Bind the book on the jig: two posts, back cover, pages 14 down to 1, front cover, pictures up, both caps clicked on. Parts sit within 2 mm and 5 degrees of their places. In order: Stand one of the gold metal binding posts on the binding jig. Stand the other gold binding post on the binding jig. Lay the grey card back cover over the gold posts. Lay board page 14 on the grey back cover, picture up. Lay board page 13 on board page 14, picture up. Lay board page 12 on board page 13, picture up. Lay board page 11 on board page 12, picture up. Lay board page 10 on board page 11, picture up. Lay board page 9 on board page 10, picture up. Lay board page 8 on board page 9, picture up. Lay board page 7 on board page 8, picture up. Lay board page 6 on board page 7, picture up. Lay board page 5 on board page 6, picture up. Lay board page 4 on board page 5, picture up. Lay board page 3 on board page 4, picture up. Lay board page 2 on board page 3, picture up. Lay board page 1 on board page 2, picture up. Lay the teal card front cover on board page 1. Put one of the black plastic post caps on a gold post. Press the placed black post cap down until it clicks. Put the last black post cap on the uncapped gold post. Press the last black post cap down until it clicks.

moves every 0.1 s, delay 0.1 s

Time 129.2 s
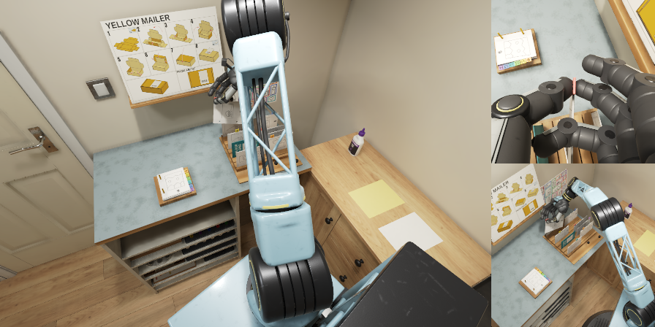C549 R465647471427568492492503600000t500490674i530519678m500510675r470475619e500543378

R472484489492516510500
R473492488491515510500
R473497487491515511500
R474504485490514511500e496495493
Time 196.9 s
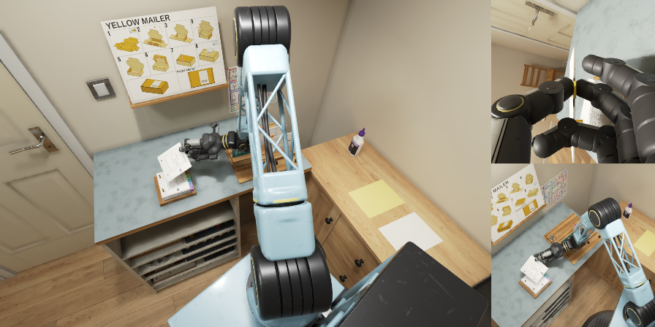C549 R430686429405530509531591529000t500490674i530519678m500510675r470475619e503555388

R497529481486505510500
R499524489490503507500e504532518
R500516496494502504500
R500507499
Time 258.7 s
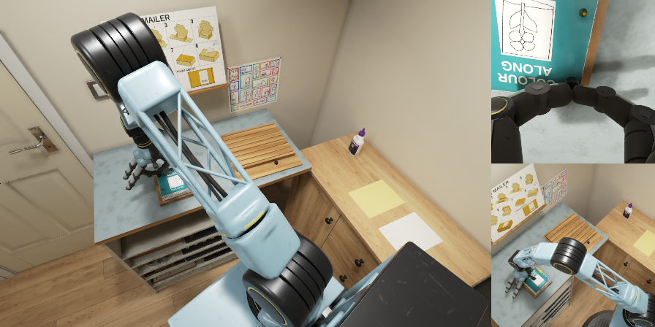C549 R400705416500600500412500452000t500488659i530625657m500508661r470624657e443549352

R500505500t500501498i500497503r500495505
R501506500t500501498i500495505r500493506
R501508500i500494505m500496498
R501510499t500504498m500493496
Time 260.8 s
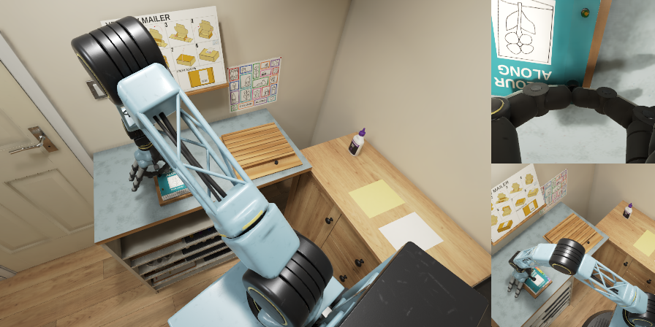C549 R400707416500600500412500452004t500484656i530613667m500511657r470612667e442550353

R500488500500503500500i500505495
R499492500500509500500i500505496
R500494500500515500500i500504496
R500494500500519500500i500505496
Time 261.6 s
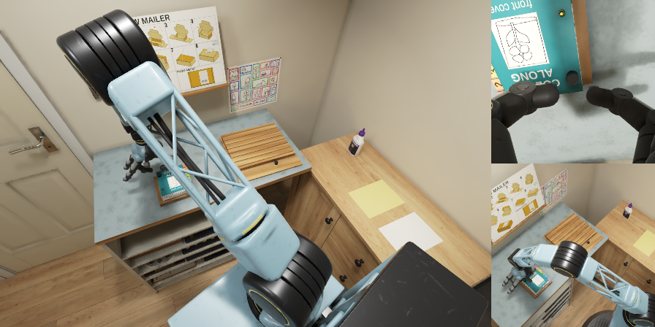C549 R400700416500600500402500480029t500473657i530621660m500525660r470624657e441547347

R504497501501520500500e492500489
R508497502501520500500e493500490
R512497503500520500500
R517498505500521500500
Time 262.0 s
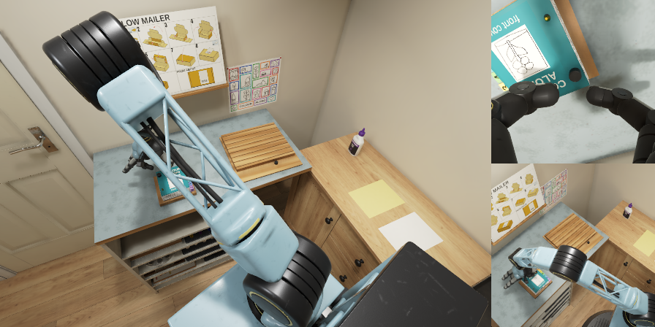C549 R402698416500600501401500512029t500473658i530625657m500525660r470624657e438546343

R520498507501521500500
R522499507501520500500
R525499507500520500500
R529500508500520500500
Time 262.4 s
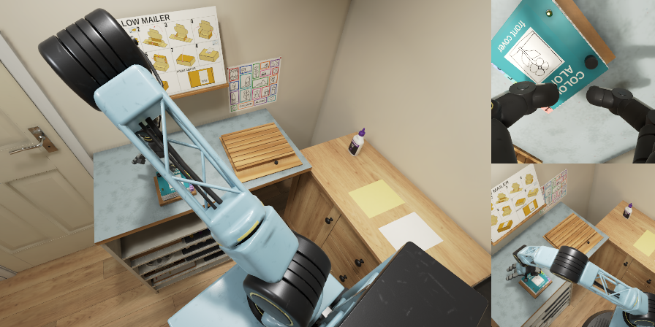C549 R409697419500600502408499540029t500473658i530625657m500525660r470624657e439545343

R531499508500520501500
R533500507500520501500
R535500508501521500500e504497502
R536501508501521500500e503499502
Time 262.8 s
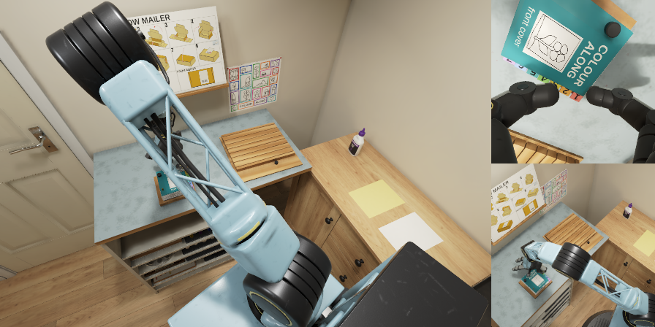C549 R421697422499600502424498565029t500473658i530625657m500525660r470624657e442543344

R536500507500520500500
R539500508500520500500
R541500509500520500500
R541500507500520500500
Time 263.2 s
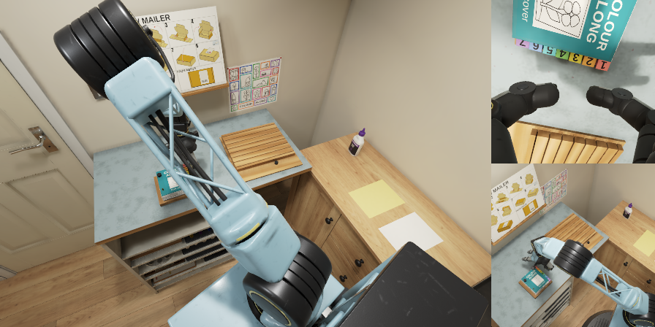C549 R436697425500600503446497584029t500473658i530625657m500525660r470624657e444542346

R541500507501520501500
R543501507501521501500
R544501508500521500500e508501510
R544502508500520500500e507502511
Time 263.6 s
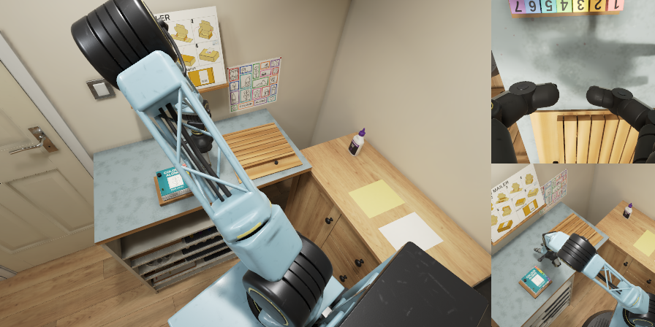C549 R451697427499600504468496595029t500473658i530625657m500525660r470624657e449541349

R544503508500520500500e509502512
R546503507501520501500e512502514
R545503507501520501500e513503514
R545503508501520501500
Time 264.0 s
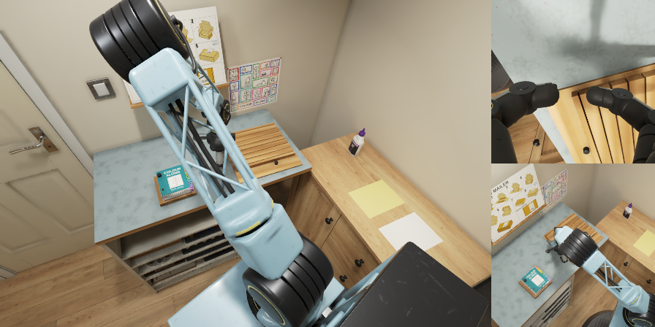C549 R471699431500600504501496600029t500473658i530625657m500525660r470624657e453542355

R545505508500521500500
R545505508500521500500
R544506508500520501500
R544506508501520501500
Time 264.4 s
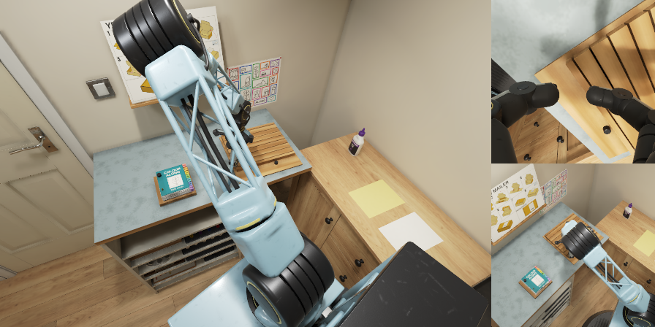C549 R489700434500600505530495595029t500473658i530625657m500525660r470624657e459543361

R544506509501520501500e512510519
R542507510501521501500
R540508510500520501500
R540508510500520501500
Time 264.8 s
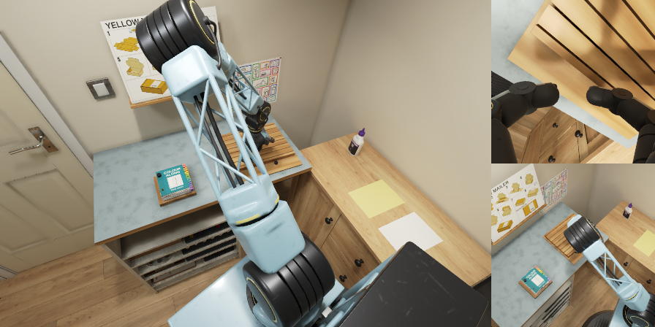C549 R507703437500600506556495583029t500473658i530625657m500525660r470624657e465547369

R538509510501520501500
R535510510501521501500
R532510509501519501500
R520506506500512500500
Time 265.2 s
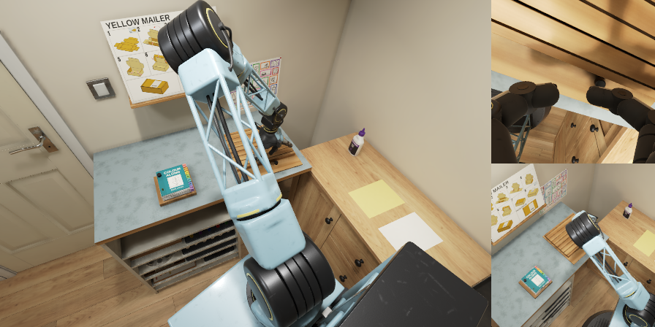C549 R522707441499600506577496564029t500473658i530625657m500525660r470624657e471553377

R508502502500505500500
hold
hold
hold
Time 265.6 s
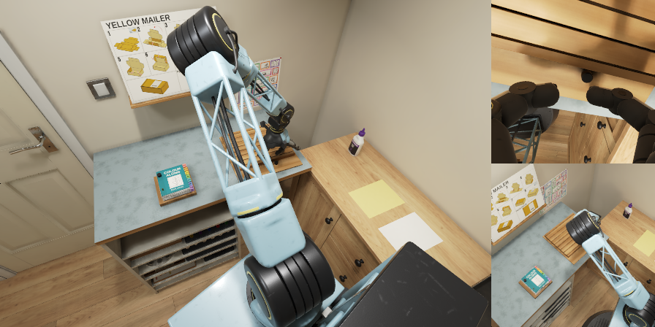C549 R528708443500600506584497554029t500473658i530625657m500525660r470624657e473556380

R509505503501508500500e498508505
R517510506501516501500
R519515506500520501500
R513515504500519501500
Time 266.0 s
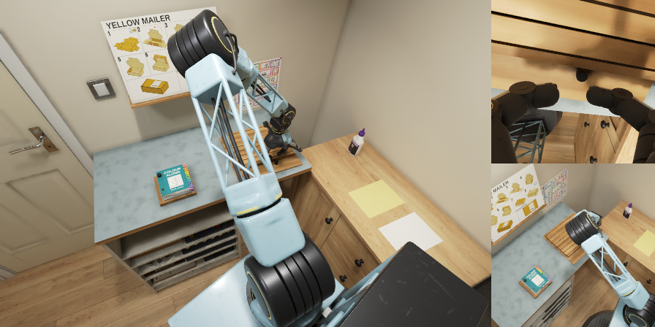C549 R531710444500600507589497545029t500473658i530625657m500525660r470624657e473559383

R505513501501514501500
R501511500501509501500
R501506500
R500502500500502500500
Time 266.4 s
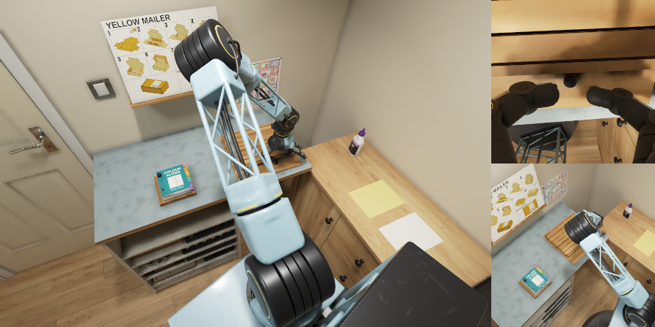C549 R534715445500600507596498527029t500473658i530625657m500525660r470624657e474564386

hold
hold
hold
R499504500
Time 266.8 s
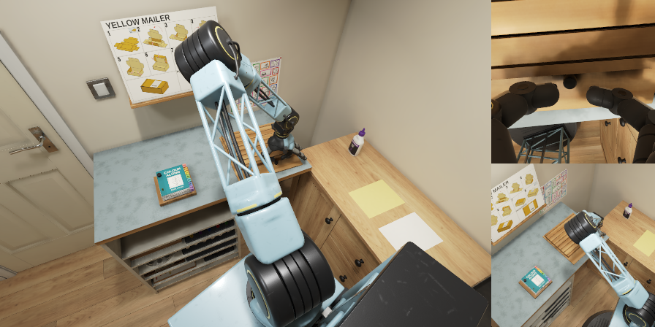C549 R534716445500600507597498524029t500473658i530625657m500525660r470624657e474564386

R498508500
R498512501
R499513501
R499512500
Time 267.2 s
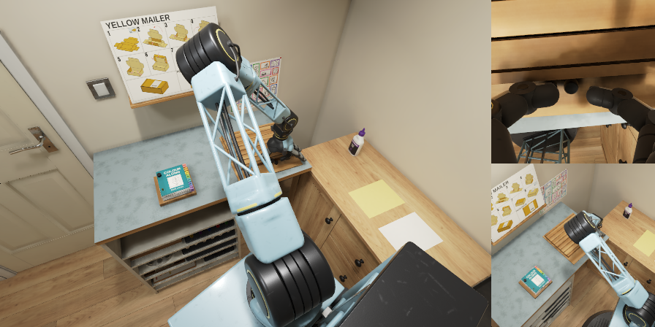C549 R534720445500600507597498524029t500473658i530625657m500525660r470624657e474566388

R499509500
R499507501
hold
R499502501t500500501
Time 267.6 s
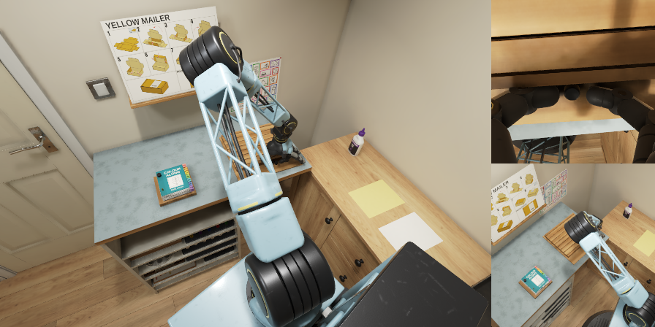C549 R533723445500600507597499525029t500473657i530625657m500525660r470624657e475568389

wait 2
Rt500503501m500497501
Rt500506500m500493500
Rt500510500m500490500
Rt500501499i500499501m500498499r500499501
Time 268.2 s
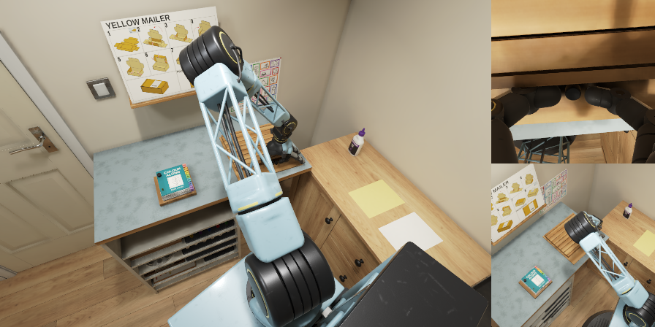C549 R533723445499600508597499525022t500476658i530625657m500521660r470624657e475568389

Rt500502499i500496504m500497498r500496503
Rt500504498i500493506m500494497r500493506
Ri500491507m500494498r500492506
Ri500489509r500492506
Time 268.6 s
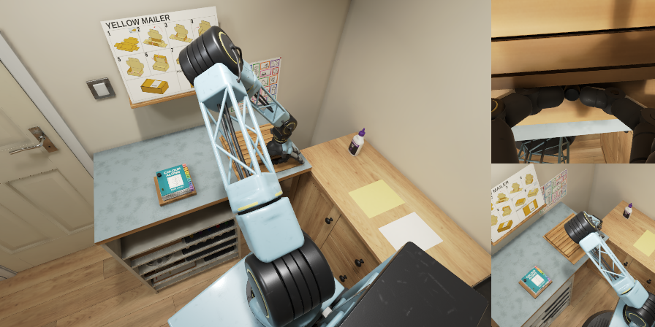C549 R533723445500600508597498525014t500479657i530623658m500516658r470620660e475568389

Rt500505499i500488509m500496499r500492506
Ri500488509r500492505
Rm500495498r500492505
R496502500t500505498i500489508m500494497r500492505
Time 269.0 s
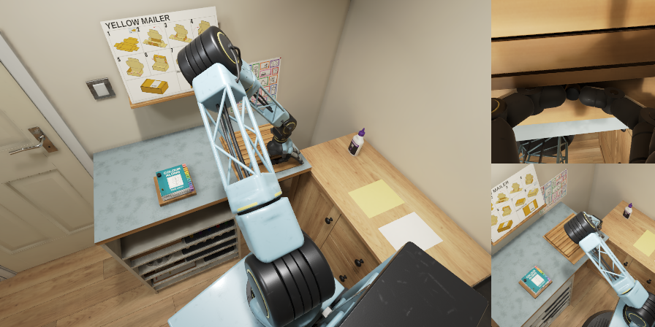C549 R534722446502600509597496524013t500480657i530618662m500516659r470614665e474568389

R496498499r500492505
R495492499498499503500m500493498e499497498
R493480498498494502500r500493504e498488492
R491470496498489501500r500494504e497479485
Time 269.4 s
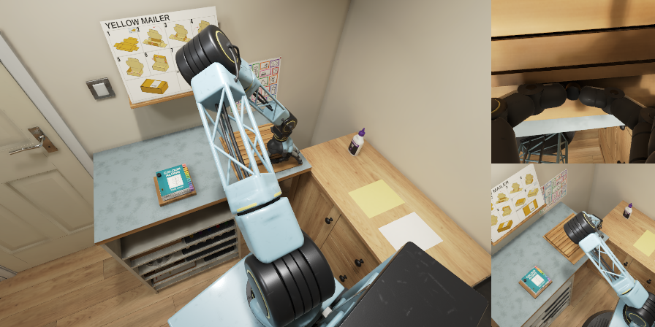C549 R534720445501600508597497525013t500481657i530614666m500516659r470606670e473567388

R487466491498484501500m500493497r500494503e497472480
R484467486498481500500r500494503e495471478
R479471484498480500500r500494503e493470475
R476474481499480500500e493472474
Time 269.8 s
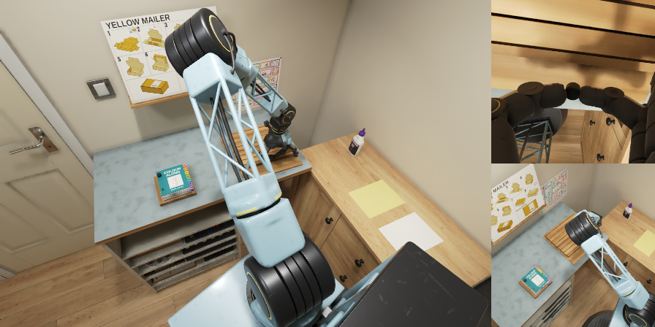C549 R528707441500600506588497547012t500481657i530603673m500516659r470599673e471557380

R474477481499480500500r500496502
R472478480498479499500
R470480480498479499500
R468481481498480499500
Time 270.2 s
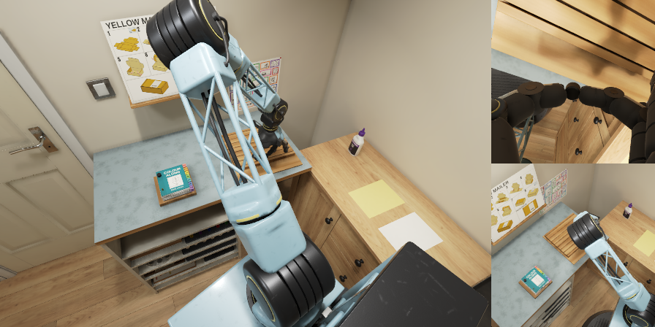C549 R519699434499600505574497567012t500481657i530603674m500516659r470595675e469546370

R468482481499480500500
R467484481499480500500
R467486481498480500500e493484474
R466487482498480500500e491486475
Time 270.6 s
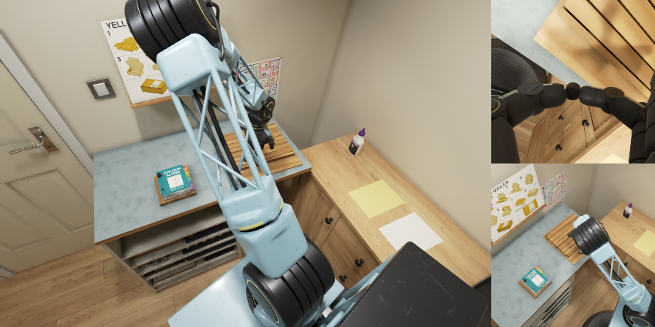C549 R506691427499600504552497585012t500481657i530603674m500516659r470595676e467536358

R464489483499480500500
R464490483499480500500
R465491484499480500500
R463492485499479500500
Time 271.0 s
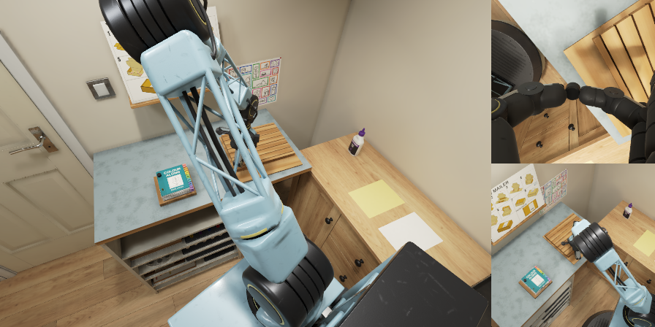C549 R490686419498600502522498597012t500481657i530603674m500516659r470595676e464530348

R462494486499479500500
R463496486499480500500
R463497487498480501500e493497486
R462499487498480501500e492498488
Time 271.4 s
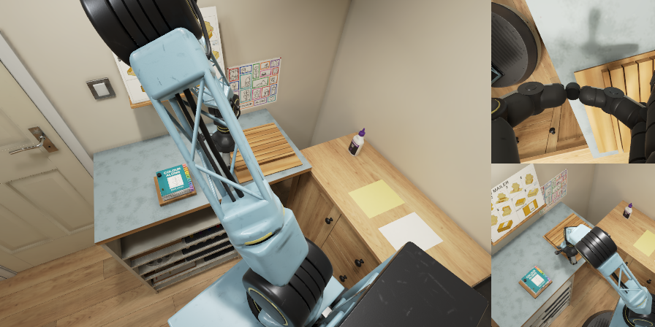C549 R475684413498600501493499600012t500481657i530603674m500516659r470595676e462527340

R461500488499480501500
R461501489500480501500
R463502490499480501500
R462503490499480501500
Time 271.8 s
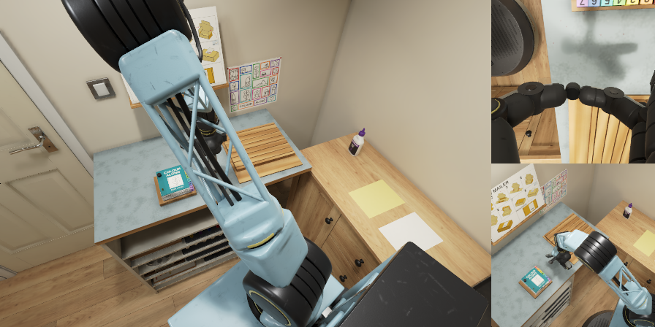C549 R459684408498600499465500594012t500481657i530603674m500516659r470595676e459526336

R462504490499480501500
R462504491500480501500
R463505491500480501500
R462506492499480502500e489506499
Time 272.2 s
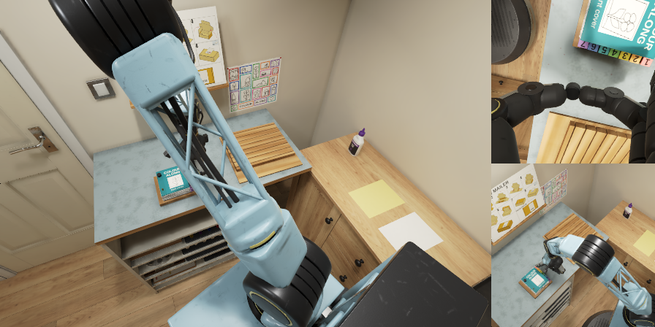C549 R446685405498600497443501582012t500481657i530603674m500516659r470595676e457527334

R463507493499480502500
R464509494499480502500
R465509494500480502500
R467510494500480502500
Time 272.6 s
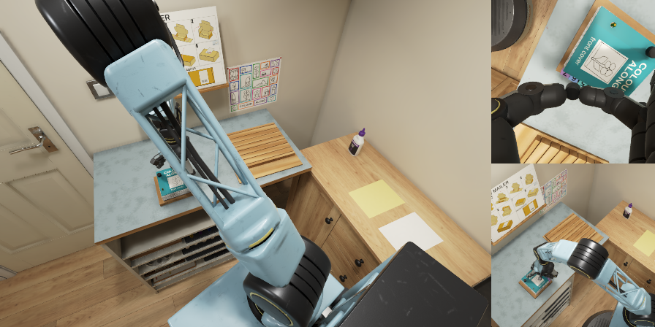C549 R429689402497600495420501560012t500481657i530603674m500516659r470595676e452530334

R468511494500480502500
R469512495500479502500
R471513496500480502500
R474515496500480502500
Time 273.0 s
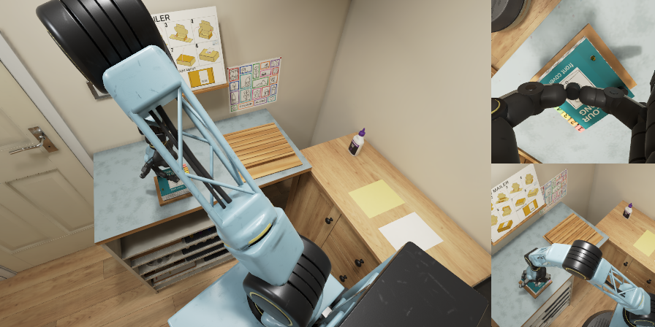C549 R416693400497600494406499534012t500481657i530603674m500516659r470595676e448534337

R480517496500480502500
R485518498500482502500
R492515499499487502500
R497512500500493501500
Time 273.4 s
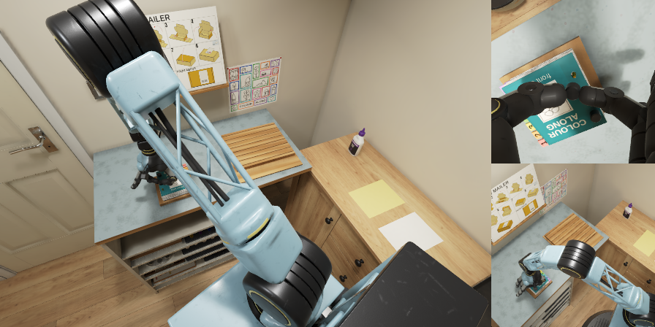C549 R408700398496600493400497509012t500481657i530603674m500516659r470595676e445539342

R500506500500497501500
Rt500502499m500495497
Rt500501500i500507495m500497498r500504499
Ri500509494r500507497
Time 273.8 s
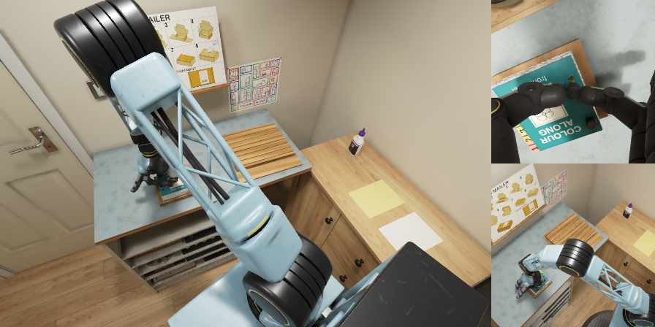C549 R408702398496600492400496504013t500480658i530603674m500516659r470595676e445541344

R500500500i500510493r500508496
R500503499501500498500i500510493m500497499r500507496e491504494
R500507499501500495500e482508490
R499510498501500494500
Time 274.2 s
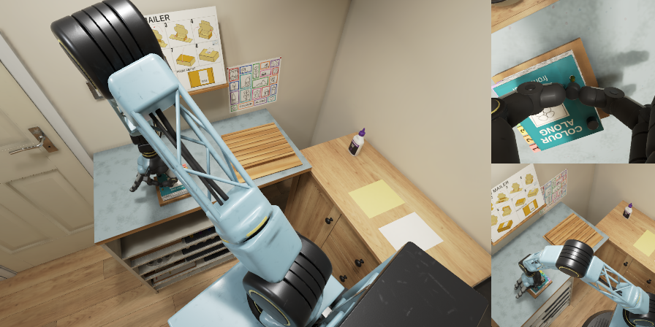C549 R408703398497600493400498504013t500480658i530608670m500516659r470604671e444541344

R499511499i500506496r500503499
R500509499501500499500
R501506500
R500505500
